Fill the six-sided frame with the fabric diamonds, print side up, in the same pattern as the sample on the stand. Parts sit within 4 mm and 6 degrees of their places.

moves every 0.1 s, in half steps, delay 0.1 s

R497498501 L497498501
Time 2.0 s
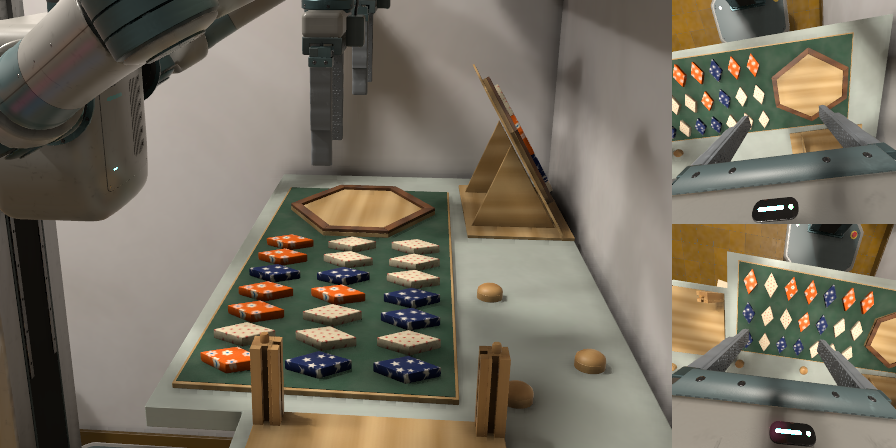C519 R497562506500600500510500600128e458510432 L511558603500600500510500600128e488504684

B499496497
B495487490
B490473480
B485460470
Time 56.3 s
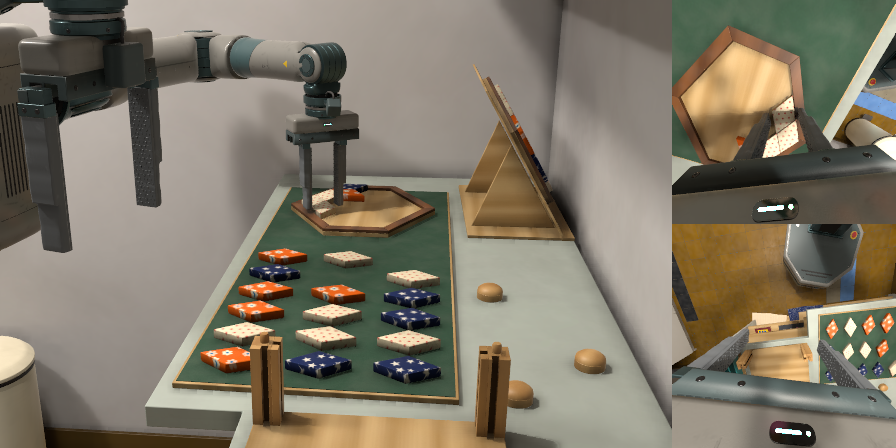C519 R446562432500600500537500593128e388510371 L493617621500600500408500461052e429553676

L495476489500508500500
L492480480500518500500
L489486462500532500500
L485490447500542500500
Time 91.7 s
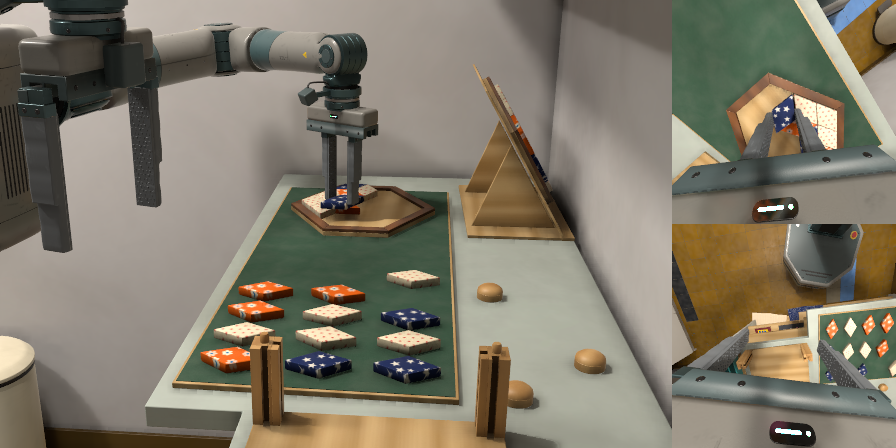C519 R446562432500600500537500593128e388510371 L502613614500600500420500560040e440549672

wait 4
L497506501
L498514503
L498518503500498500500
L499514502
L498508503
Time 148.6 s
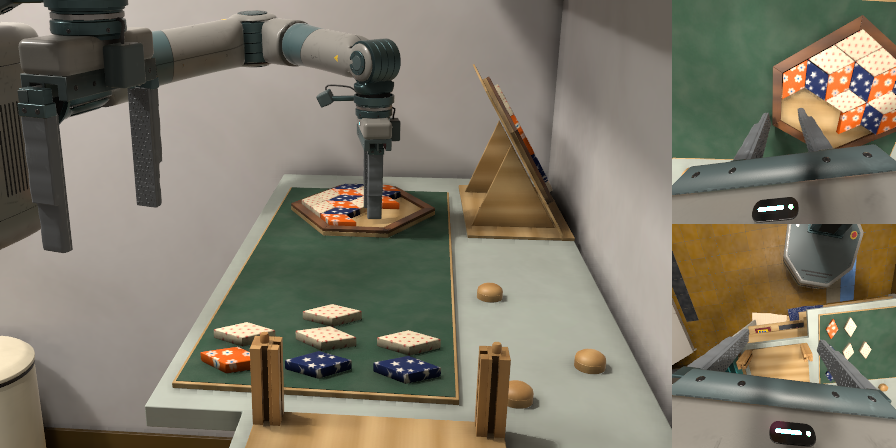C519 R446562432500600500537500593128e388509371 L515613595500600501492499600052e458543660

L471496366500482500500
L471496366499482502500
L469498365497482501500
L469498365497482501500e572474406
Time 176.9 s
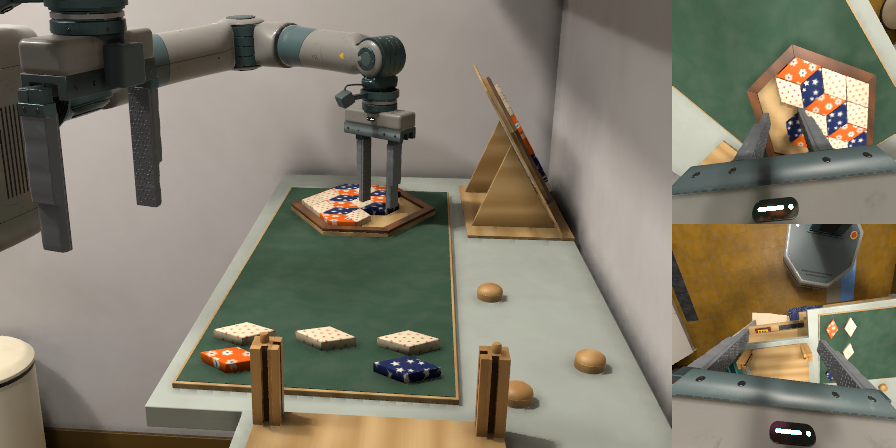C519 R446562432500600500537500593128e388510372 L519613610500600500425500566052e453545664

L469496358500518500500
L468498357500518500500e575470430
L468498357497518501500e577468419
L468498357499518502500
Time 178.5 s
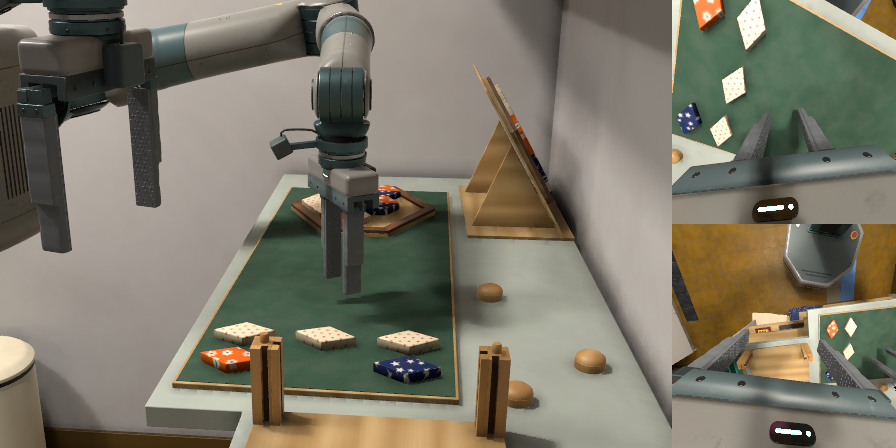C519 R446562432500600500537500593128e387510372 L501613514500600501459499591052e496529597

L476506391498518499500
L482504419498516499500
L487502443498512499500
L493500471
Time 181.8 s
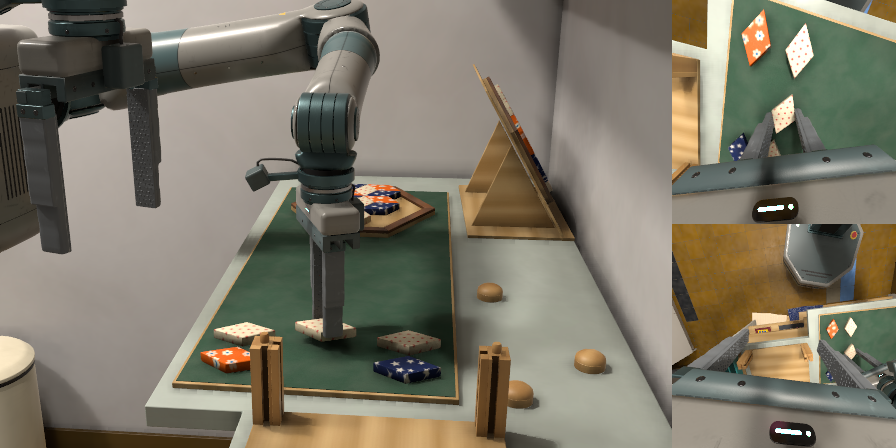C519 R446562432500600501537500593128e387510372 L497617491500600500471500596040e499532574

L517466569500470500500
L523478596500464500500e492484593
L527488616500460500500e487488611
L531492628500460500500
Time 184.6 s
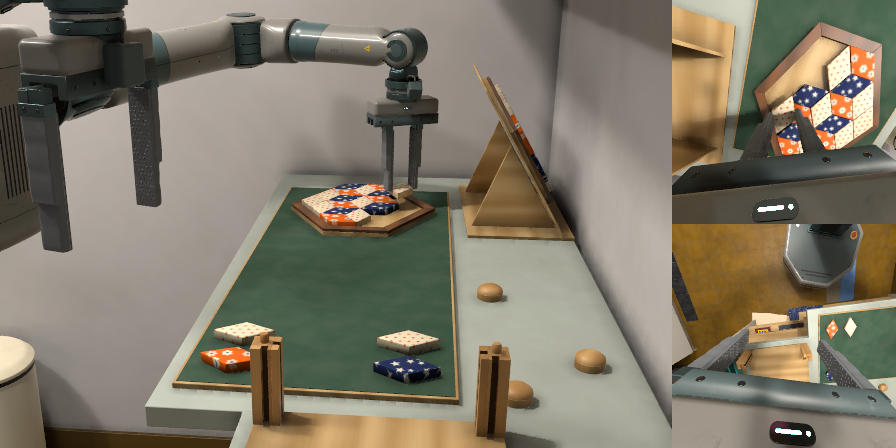C519 R446562432500600500537500593128e387510372 L531612633500600500405500469040e452544665

L504498519
hold
hold
hold
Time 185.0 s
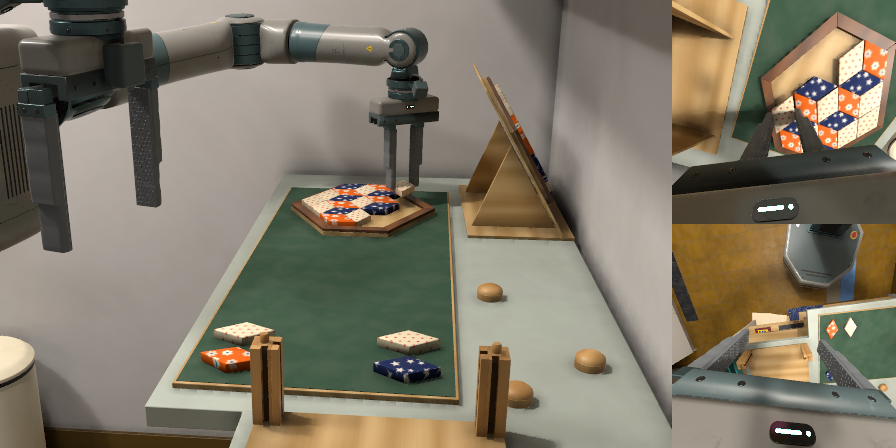C519 R446562432500600500537500593128e387510371 L532613638500600500408500460040e451545665

hold
hold
L498496496
L496496495
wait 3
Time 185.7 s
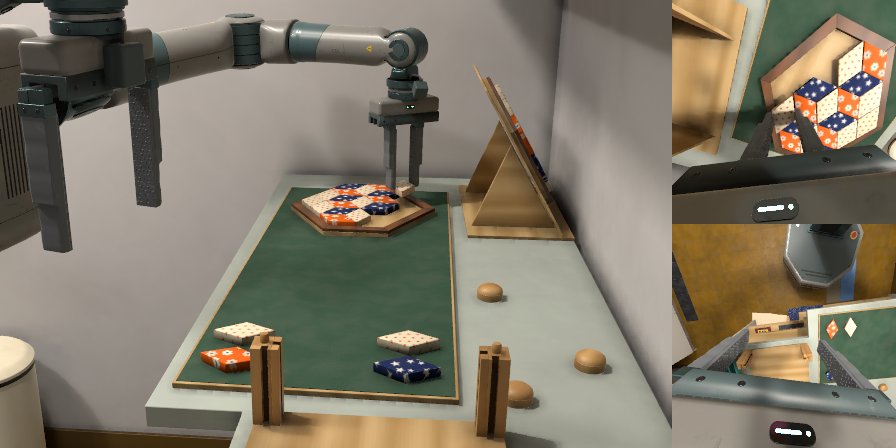C519 R446562432500600500537500593128e387510372 L532613637500600500408500460040e451545665

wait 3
L497504501
L497512501
L497516501
L496516499
L491510499
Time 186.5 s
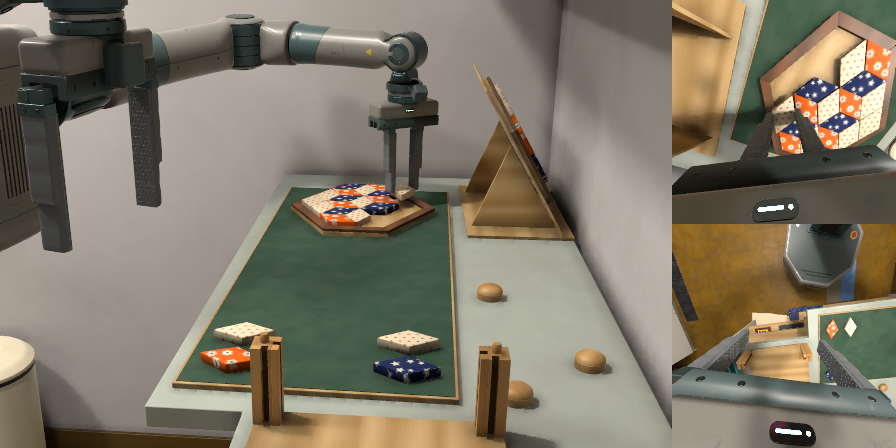C519 R446562432500600500537500593128e387510372 L532615638500600500408500460040e451545665

L487506498
L489502498
L494502498
L497502498
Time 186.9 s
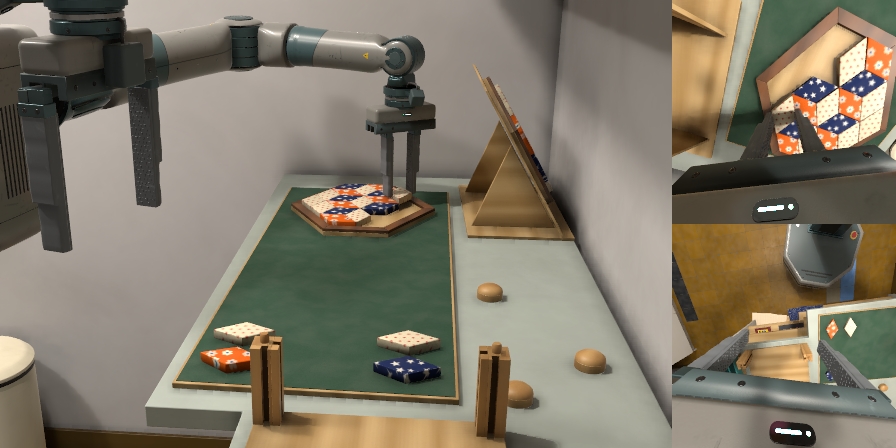C519 R446562432500600500537500593128e387510372 L531616638500600500408500460040e450546666

L498502499
hold
L498498499500502500512
hold
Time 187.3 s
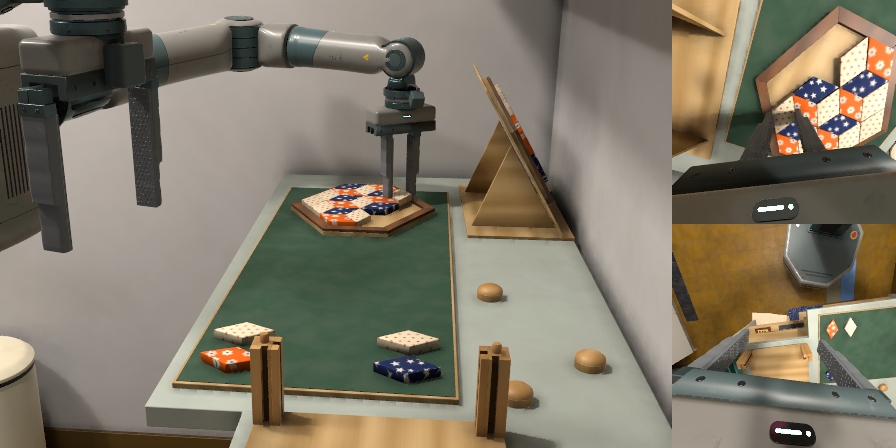C519 R446562432500600500537500593128e387510372 L531617638500600500408500460040e450546666

hold
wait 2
L498488499
L497480498
L492476487500506500500
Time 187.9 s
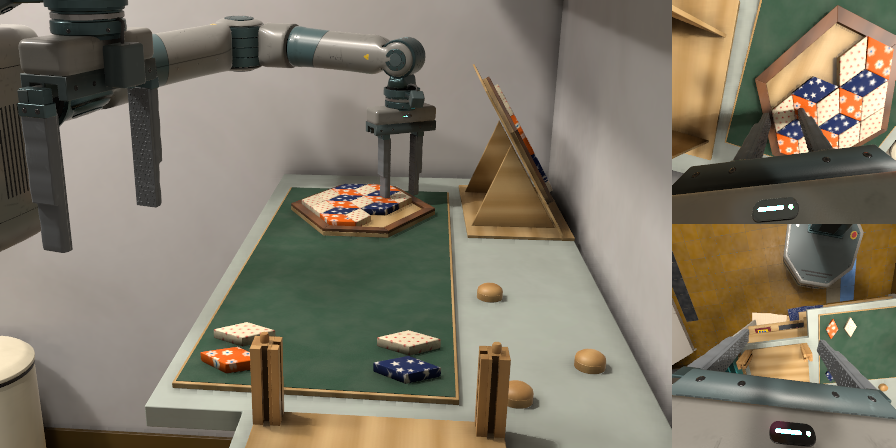C519 R446562432500600500537500593128e387510372 L531616637500600500408500461052e450546666

L485478471500512500500
L476484446500522500500
L467490423500530500500
L456494399500534500500
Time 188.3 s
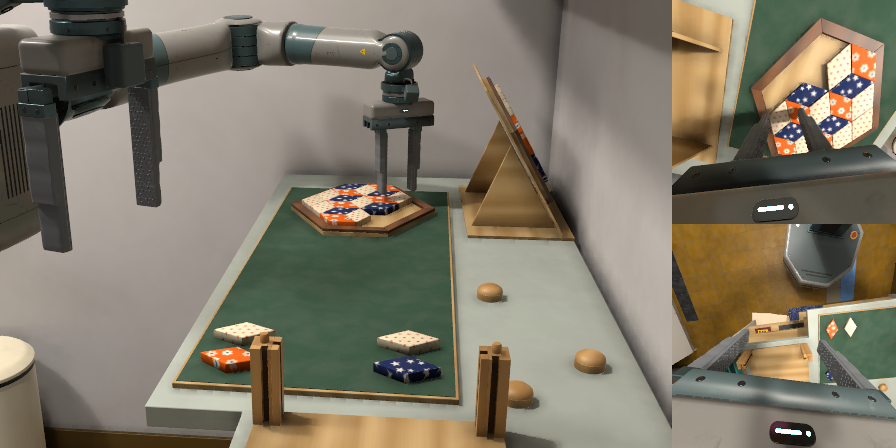C519 R446562432500600500537500593128e387510372 L529613632500600500405500468052e450545666

L449496385500536500500
L447496374500536500500e529484478
L445496373499534502500e533480476
L446496371499534502500e540474469
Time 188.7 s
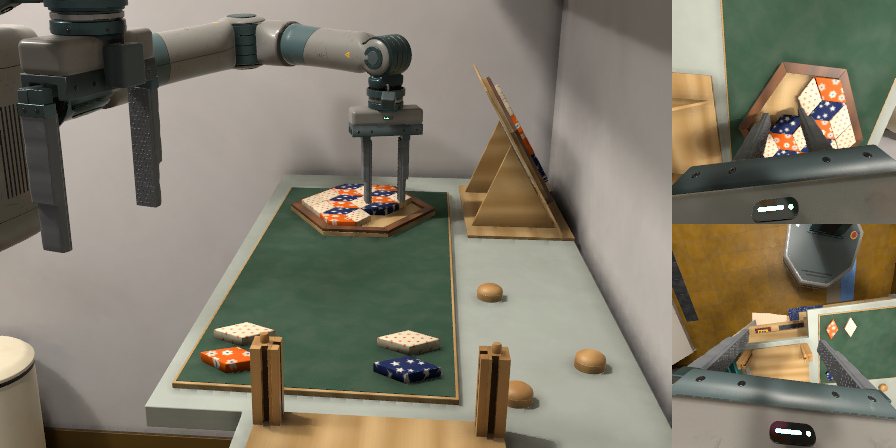C519 R446562432500600500537500593128e388510372 L521613613501600501401501489052e452545664

L445496373499534502500
L445498373499536502500
L445498373499536502500
L445498373499536502500
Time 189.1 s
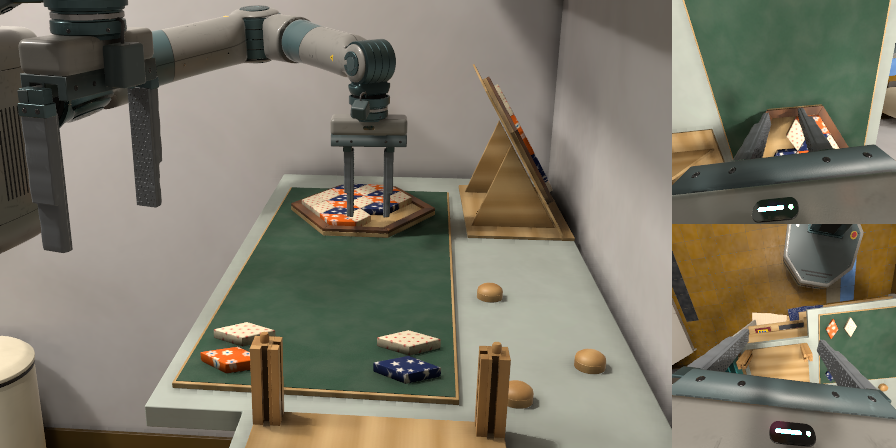C519 R446562432500600500537500593128e388510372 L513613591500600501400500509052e459540659

L445498373497536501500
L446498371497536501500e566474429
L445498373497536501500e567472420
L446498371499534502500e572468406
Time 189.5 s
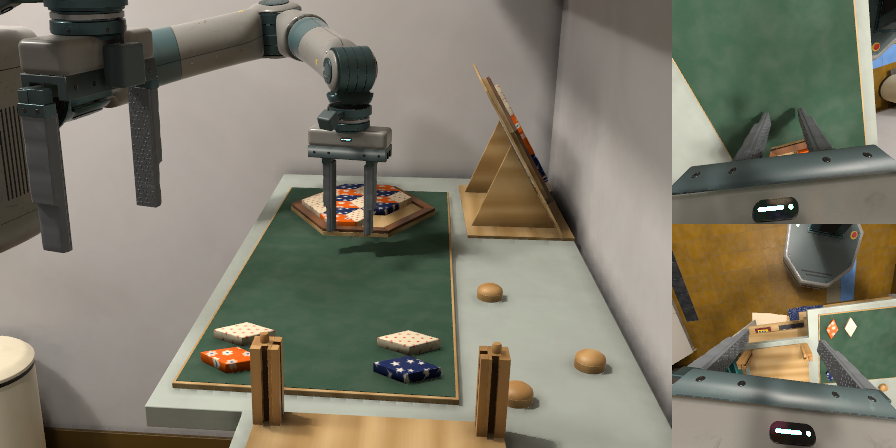C519 R446562432500600500537500593128e388510372 L504613570500600501405500530052e470537649

L445498373499534502500e570474398
L445498373499534502500e567476391
L447498374498536499500e562476388
L447498374498536499500
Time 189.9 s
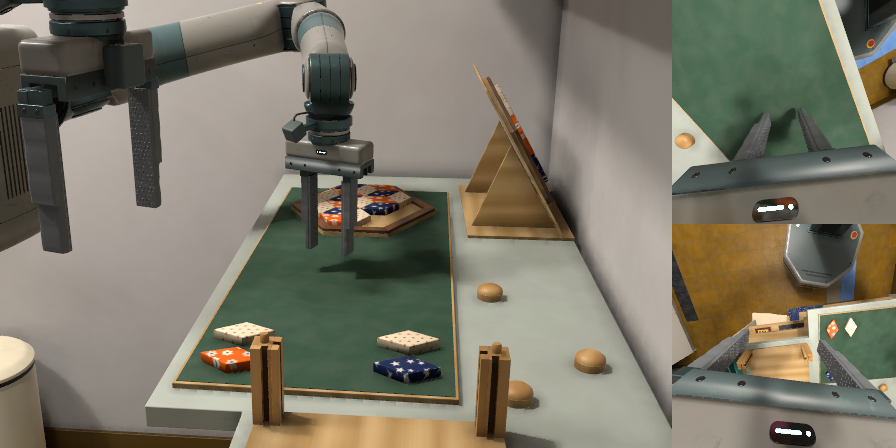C519 R446563432500600500537500593128e388510372 L496613548500600501413500548052e482532633

L447498374497536501500
L445498373499536502500
L447500374499536502500e541488364
L447498374500534500500
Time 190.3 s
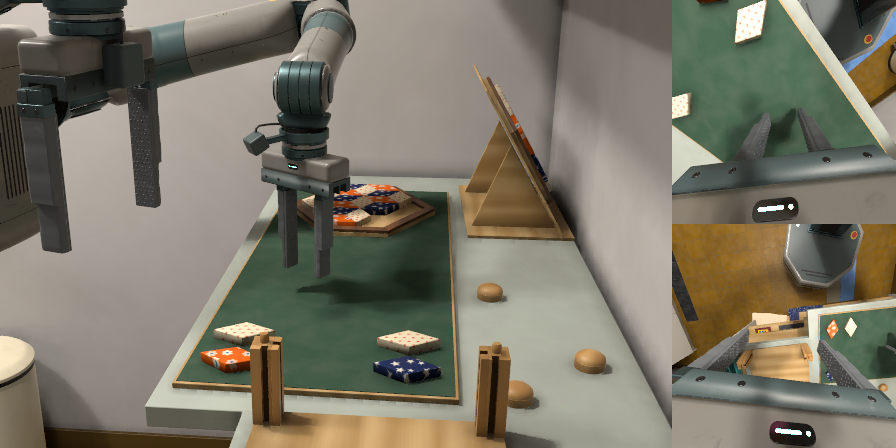C519 R446562432500600500537500593128e388510372 L489613529500600501423500564052e492528612

L445500376498534499500
L445500376497534501500
L445500373497536501500e511500359
L447502374499536502500e504502359
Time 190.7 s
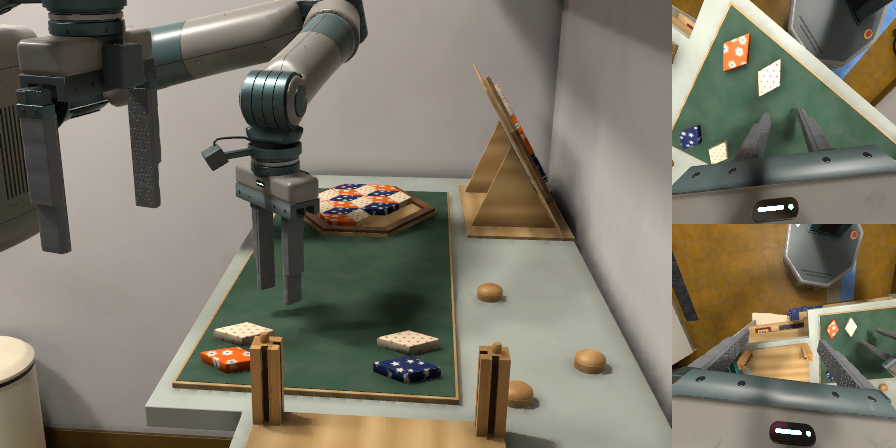C519 R446562432500600501537500593128e387510372 L479613505500600501440500580052e497527588

L447504377500536500500e497504362
L450506386498536499500e491512375
L457506402498534499500e488510394
L468504429497530501500
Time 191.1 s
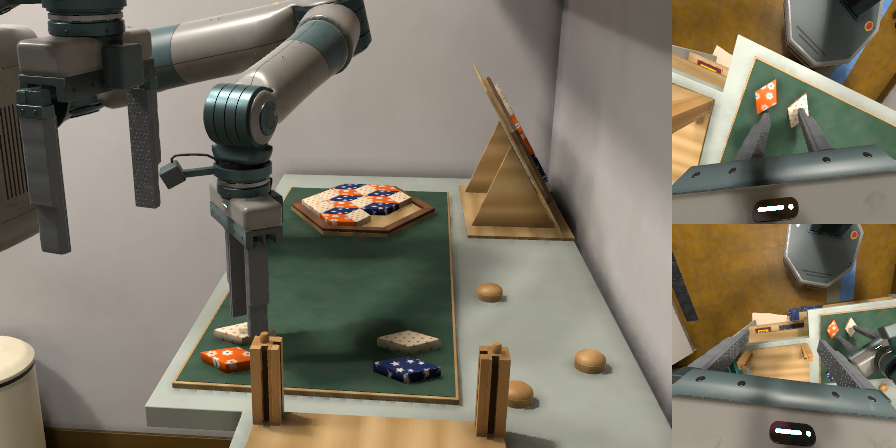C519 R446563432500600501537500593128e387510372 L471614484500600501458499591052e497527564

L479502452497522501500
L489500476497514501500
hold
L498498499
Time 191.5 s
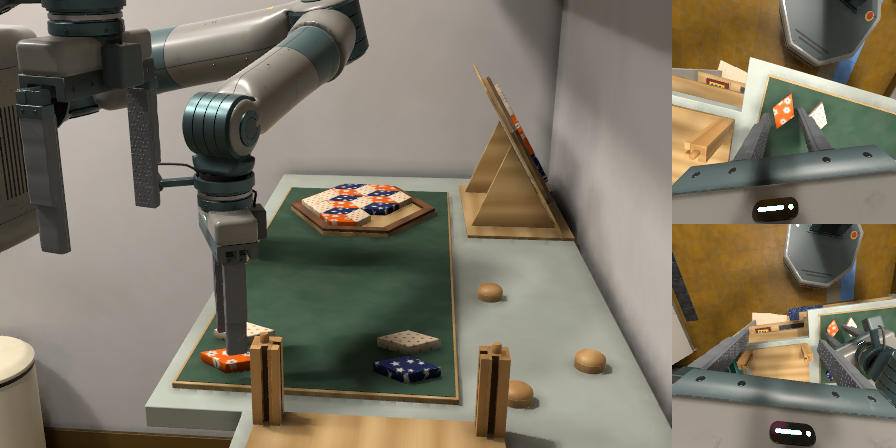C519 R445562432500600501537500593128e387510372 L468615476500600500470500595052e496528553

hold
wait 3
L501500506
L500500507
hold
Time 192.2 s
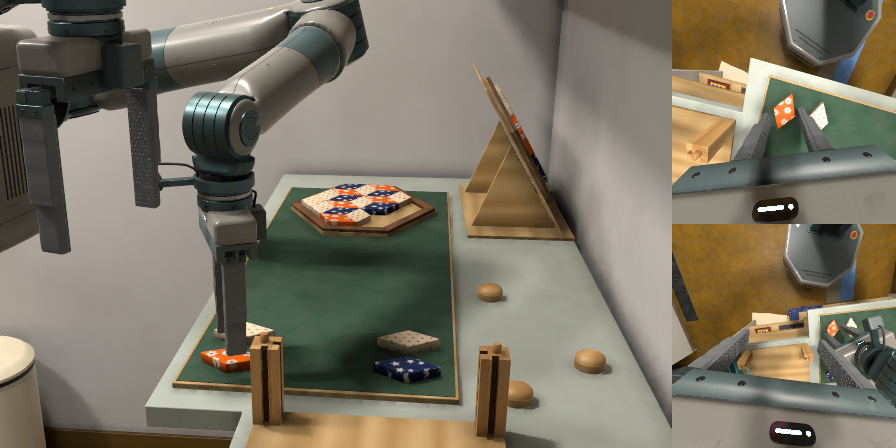C519 R445562432500600501537499593128e387510372 L468615475500600500470500595052e496528553

hold
hold
L499510502
L498520503500498500500
L498526503
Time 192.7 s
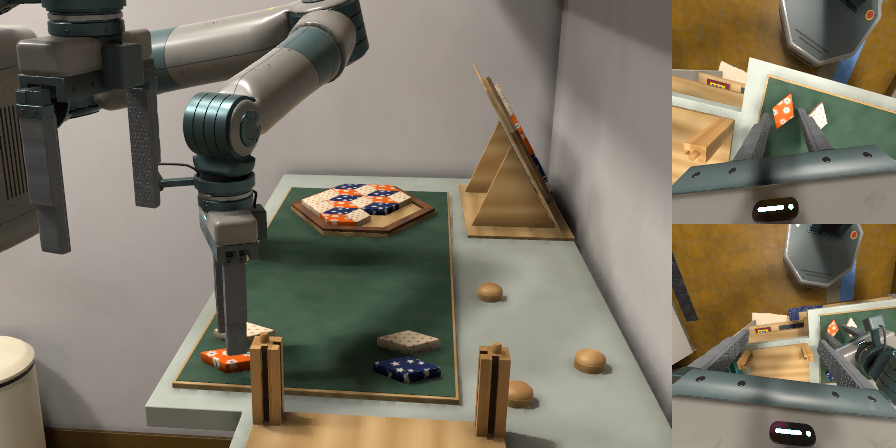C519 R445562432500600501537500593128e387510372 L468615476500600500470500595052e496529553

L498524503
L499516502
L499510502
hold
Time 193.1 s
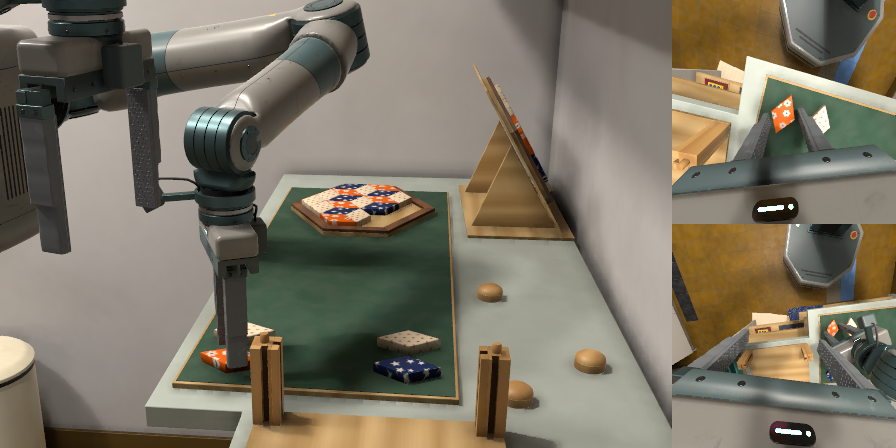C519 R446562432500600501537500593128e387510372 L467620476500600500469500595052e497531553

hold
hold
L498498503500500500460
L498498503500500500460
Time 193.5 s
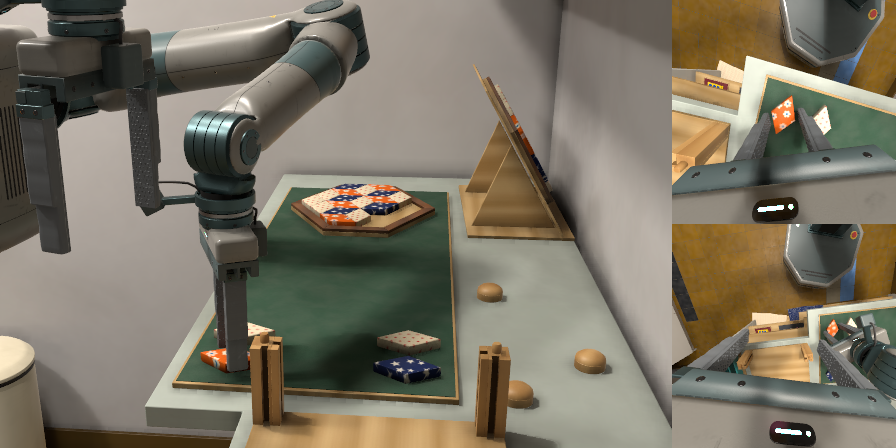C519 R445562432500600501537500593128e387510372 L467620476500600500469500595052e497532553

L498498503500500500461
hold
L499490502
L499476502
L503464509
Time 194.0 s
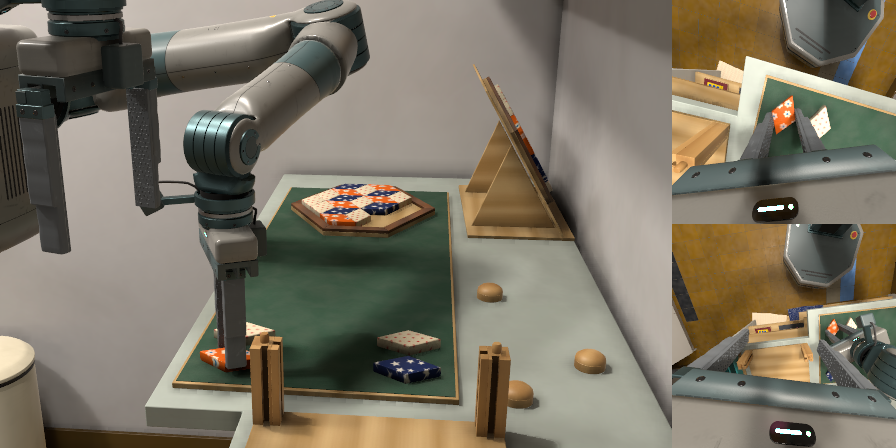C519 R445562432500600501537500593128e387510372 L467620476500600500469500595040e497532553

L507456522500502500500
L516458544500506500500
L526466570500508500500
L537478596500510500500e511488603
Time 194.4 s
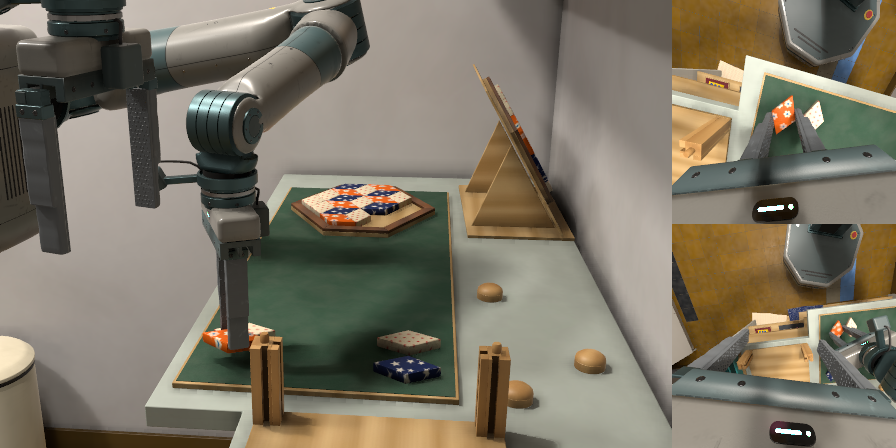C519 R445563432500600501537499593128e387510372 L468615478500600500470500595040e497528557

L546486616500510500500e509492625
L550492628500512500500
L551496634502512501500
L552498635502512501500
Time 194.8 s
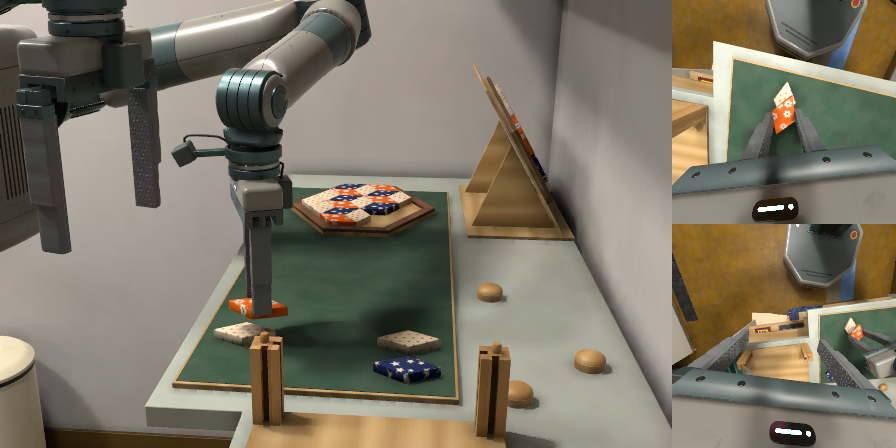C519 R446563432500600501537499593128e387510372 L475611496500600499476501597040e498526577

L552498635503510499500e482514644
L552498635501510498500e472512644
L552498635501512498500e463512643
L552498635502512501500e456518639
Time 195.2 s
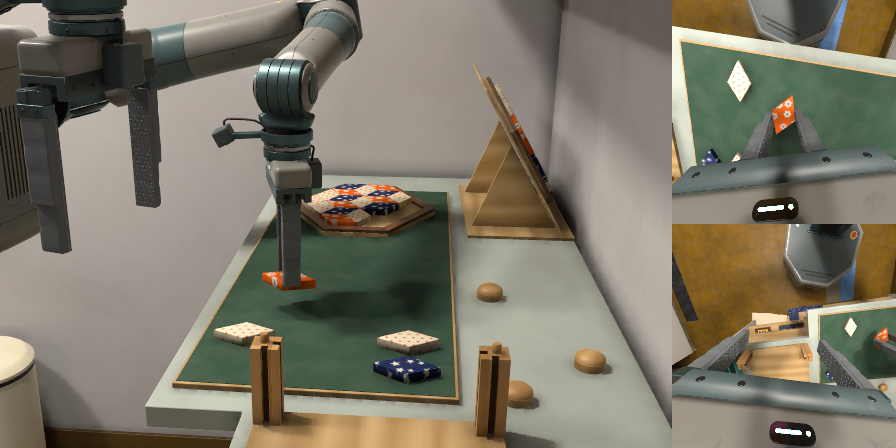C519 R446562432500600501537499593128e387510372 L484611519500600500483500598040e495529602

L554498633502512501500e450522630
L552498632503510499500e445520624
L551498634501510498500e437524621
L551498634501510498500e435526610
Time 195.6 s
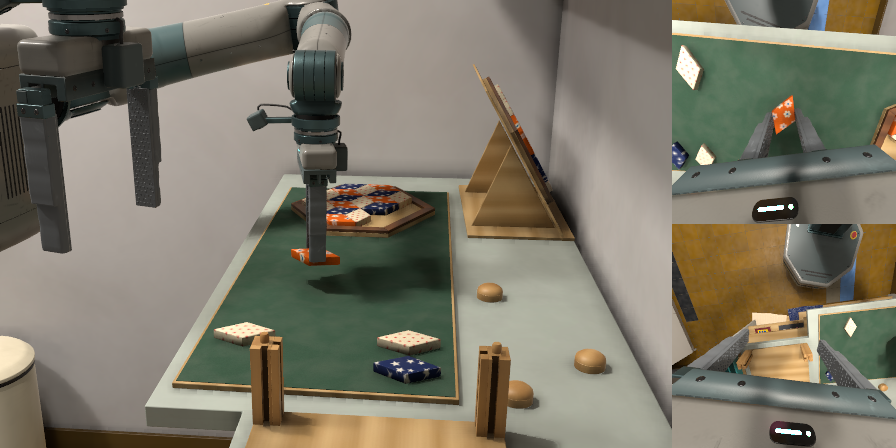C519 R446562432500600501537500593128e387510371 L493611542499600500490500599040e486532626

L554498633501512498500e432528604
L554498633503512499500e433524590
L554498633503512499500
L552500632503510499500
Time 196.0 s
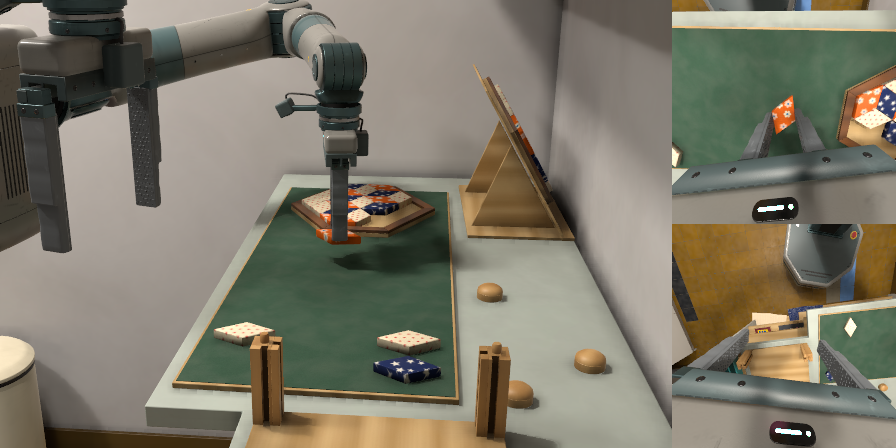C519 R446562432500600501537500593128e387510372 L502611564500600499496501600040e474536645

L552500632501510498500
L551502634501510498500
L552502632501512498500
L549504626503512499500
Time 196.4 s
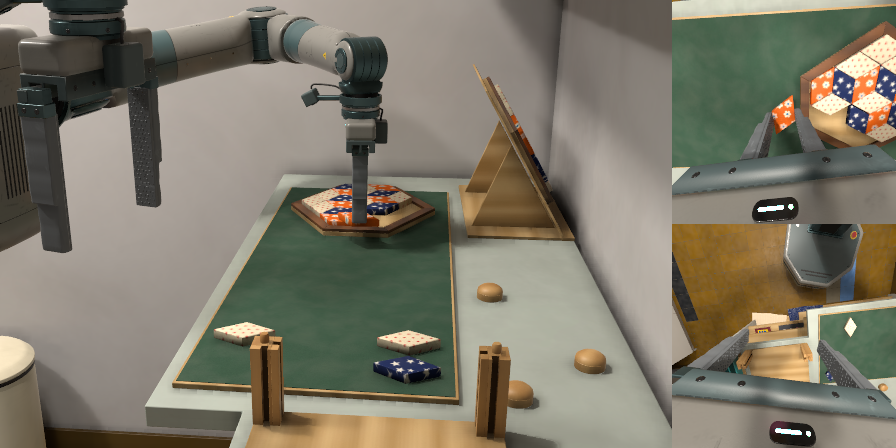C519 R446562432500600501537500593128e387510372 L511611587500600499503501600040e462541657

L545504613503512499500
L536504591501510498500
L525502564501508498500
L514500538
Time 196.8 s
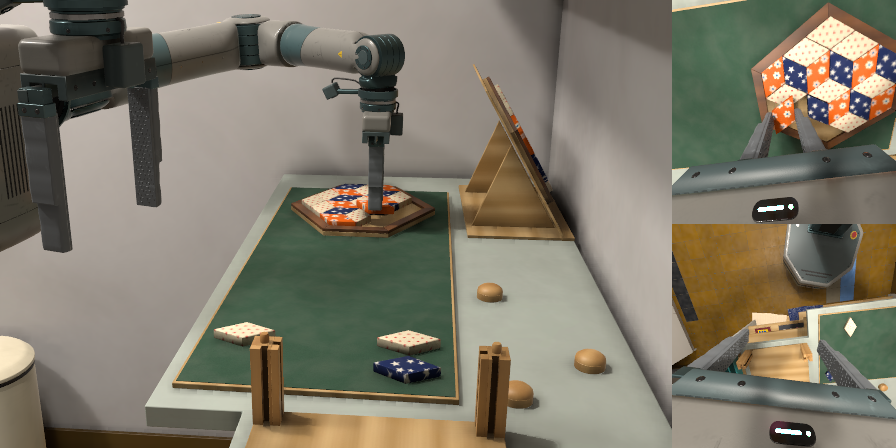C519 R446562432500600501537500593128e388510372 L518612607499600500510500600040e454545663

L505498518
L501498506
hold
hold
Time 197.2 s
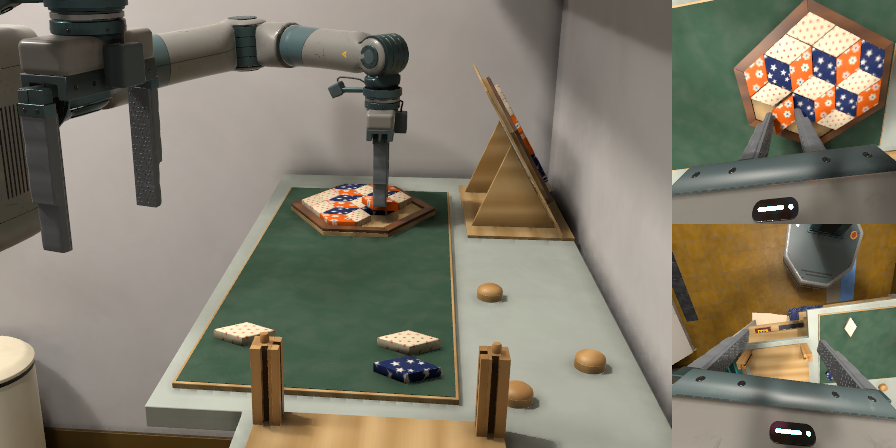C519 R446562432500600500537500593128e388510372 L520613612500600500512500599040e453546664

hold
hold
L497496498
L496496495
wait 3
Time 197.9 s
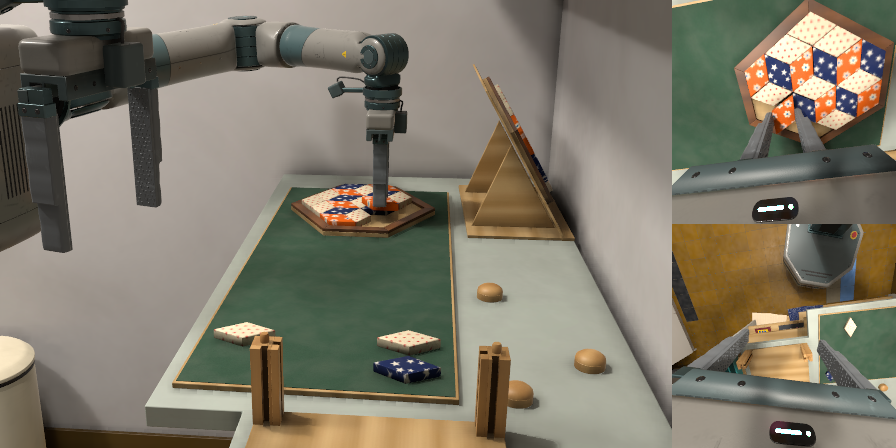C519 R446562432500600500537500593128e388510372 L520613612500600500511500599040e453545664

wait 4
L499504497
L502512497e506494494
L502516497
L499514497
L494510501
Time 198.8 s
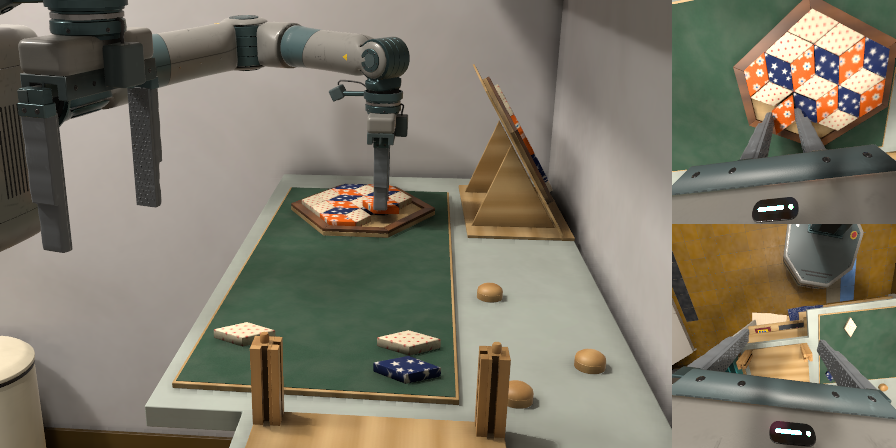C519 R446562432500600500537500593128e388510372 L521614611500600500511500599040e453545664

L489506505
L489504505
L492504504
L494504501
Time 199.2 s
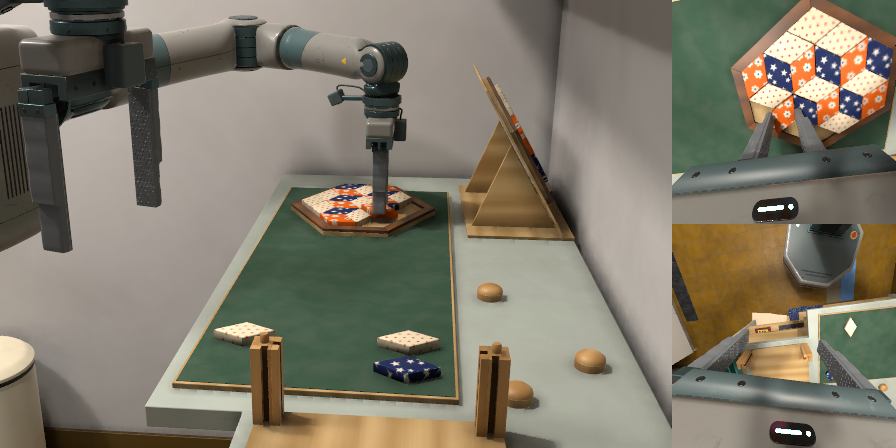C519 R446562432500600500537500593128e388510372 L520616612500600500511500599040e453545664

hold
L498500499
L498498499500500500512
hold
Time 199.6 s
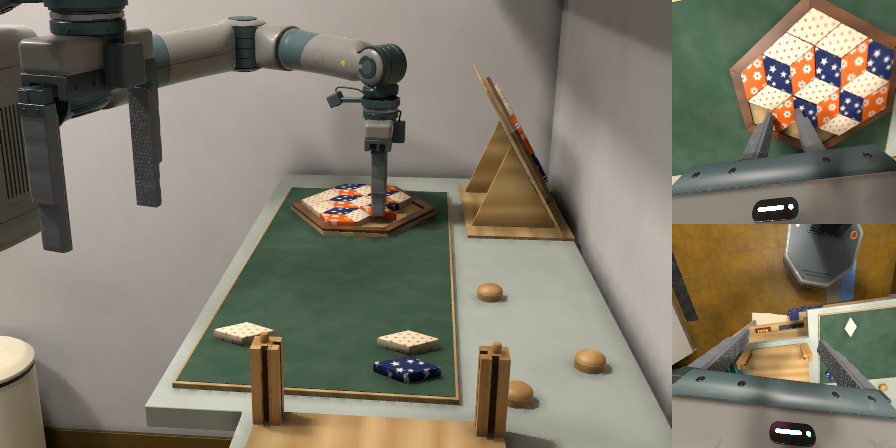C519 R446562432500600500537500593128e388510372 L519617612500600500511500599040e452546665

hold
hold
L498496499
L498488499
L498480496
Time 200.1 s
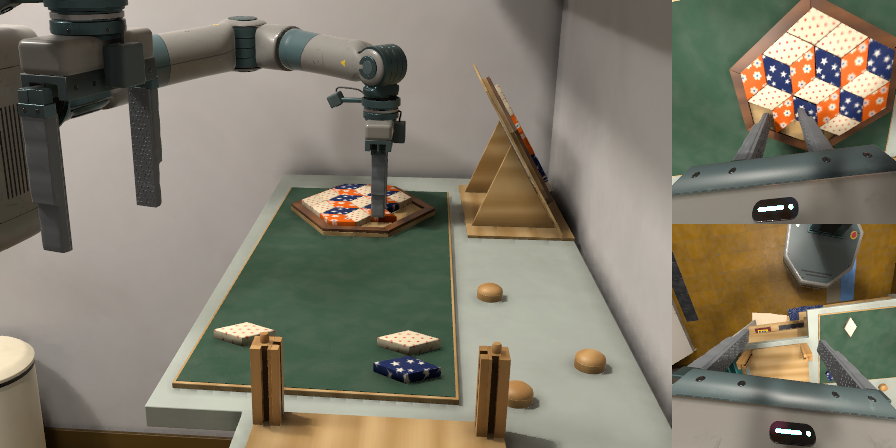C519 R446562432500600500537500593128e388510372 L520617612500600500511500599052e452546664

L498476484
L496480469500496500500
L498486441500492500500
L497490414500490500500
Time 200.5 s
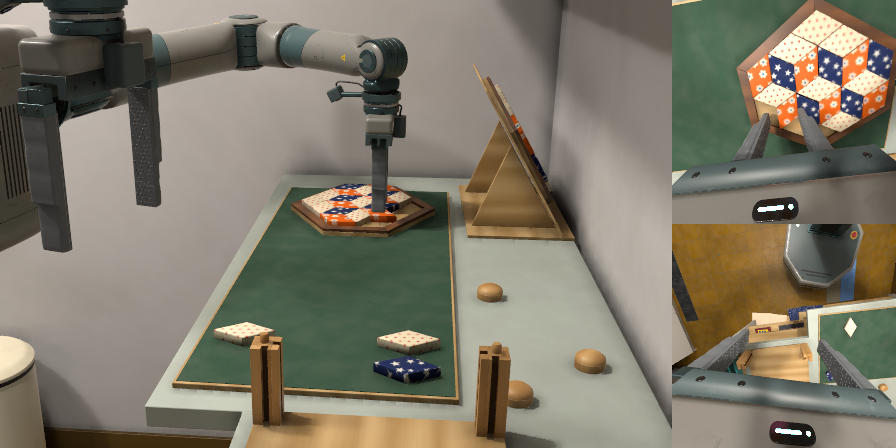C519 R446562432500600500537500593128e388510372 L520614609500600500510500599052e453545664

L497492388500488500500
L496494371500488500500e576474432
L497496362500488500500e579468423
L497498359500488500500
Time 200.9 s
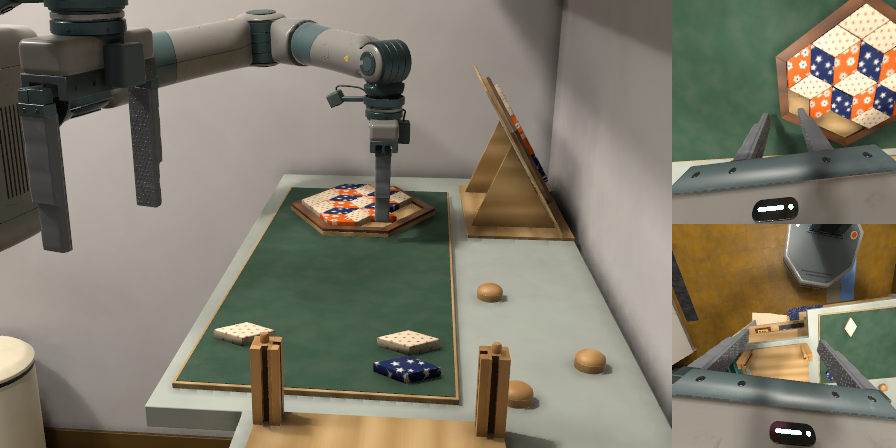C519 R446562432500600500537500593128e388510372 L520613594500600500504500600052e463542657

L497498359498486499500
L497496359498486499500
L497498359498488499500e574476395
L494498360500488500500
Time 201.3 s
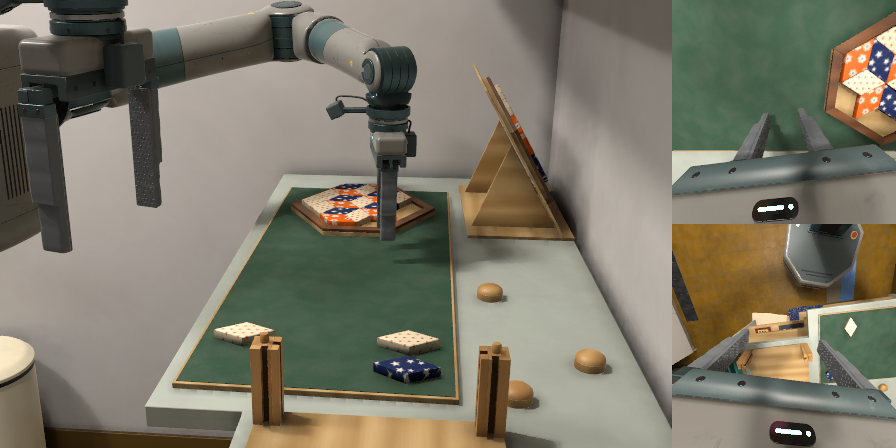C519 R446562432500600500537500593128e388510372 L520613567500600500495500600052e476537642

L495498358500488500500
L497496359498488499500
L497498359498488499500
L496498361498488499500
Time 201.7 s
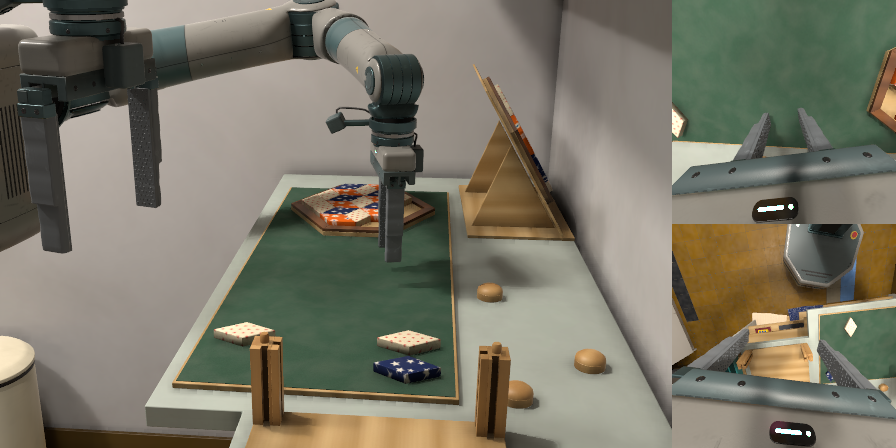C519 R446562432500600500537500593128e388510372 L520613543500600501488499599052e488534623

L497498359498488499500e542492370
L497498359498486499500e535492370
L497498359498486499500e529492366
L496498361498488499500
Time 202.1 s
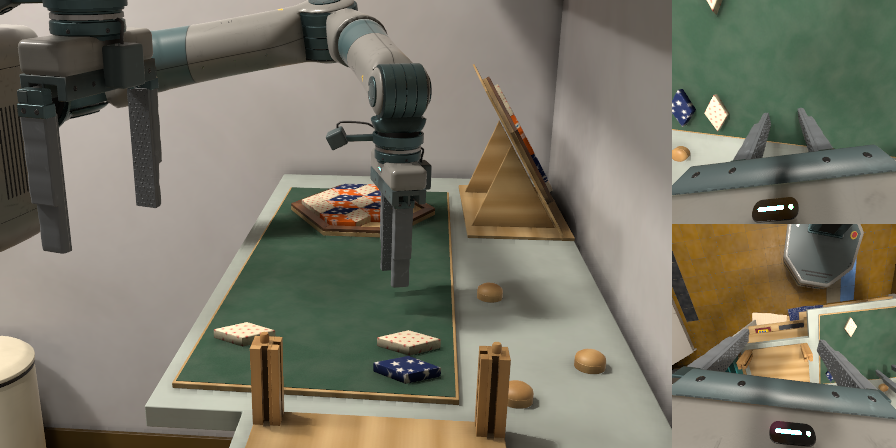C519 R446562432500600500537500593128e387510372 L521613519500600501481499598052e496532602

L497500362498488499500
L497500362498488499500
L499502360498488499500
L497504362498488499500
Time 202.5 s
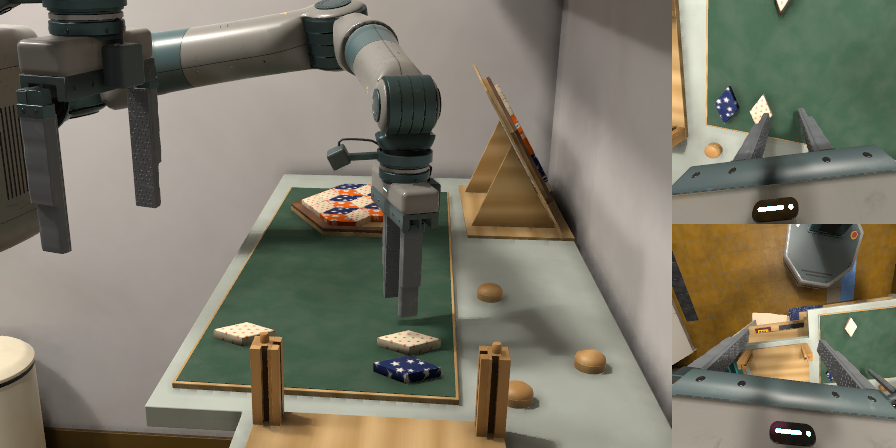C519 R446562432500600500537500593128e387510372 L521613496500600501474499596052e499533580

L497506374498488499500
L497506392498488499500
L498504420498488499500e484506415
L499502447e487504439
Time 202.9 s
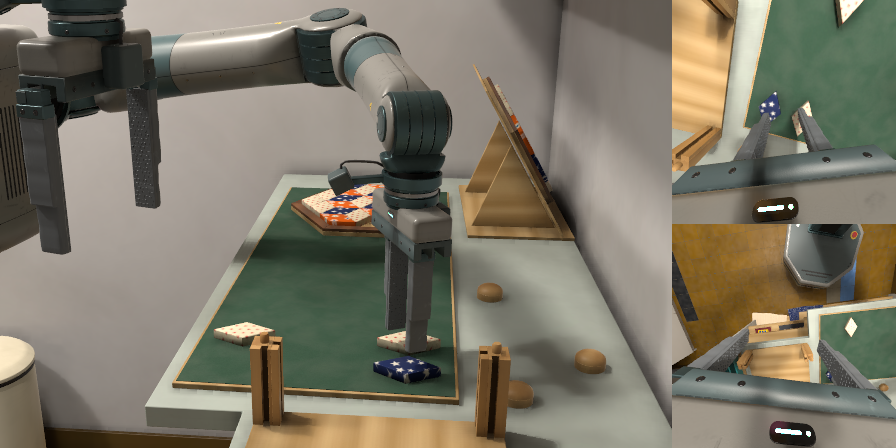C519 R446563432500600501537500593128e387510372 L521614477499600501468499595052e498535558

L500498474499494497500e491500466
L499498490
hold
L501498503498500499500
